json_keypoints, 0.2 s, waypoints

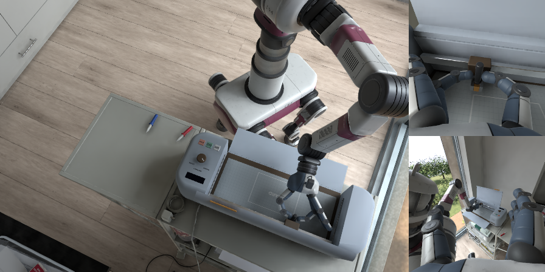R 289 -79 1497, 20 98 -7, 98 -20 -3, 126, tips 0 -75 145, 23 74 147, 0 74 147, -23 74 147. L 437 629 989, 72 62 -31, 65 -76 0, 14, tips 0 18 129, 23 -100 131, 0 -14 131, -23 -100 131. Camera 762 695 2092, -20 -37 -91, -85 53 -3
{"right": {"points": [264.8, -196.6, 1505.5, 217.2, -64.6, 1499.0, 360.2, -94.0, 1495.2], "thumb": [0.0, -75.3, 145.1], "index": [23.0, 73.6, 146.7], "middle": [0.0, 73.6, 146.7], "ring": [-23.0, 73.6, 146.7]}, "left": {"points": [350.7, 554.8, 1025.9, 448.2, 616.6, 988.8, 426.0, 642.3, 988.9], "thumb": [0.0, 17.6, 128.9], "index": [23.0, -100.4, 131.2], "middle": [0.0, -14.1, 130.7], "ring": [-23.0, -100.4, 131.2]}}

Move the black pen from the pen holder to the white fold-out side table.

{"right": {"points": [264.9, -196.4, 1505.5, 217.2, -64.4, 1499.0, 360.3, -93.8, 1495.2]}, "left": {"points": [350.8, 555.1, 1026.7, 445.8, 619.4, 988.8, 428.3, 639.7, 989.0], "thumb": [0.0, 15.3, 128.7], "index": [23.0, -102.7, 129.1], "middle": [0.0, -9.1, 130.7], "ring": [-23.0, -102.7, 129.1]}}
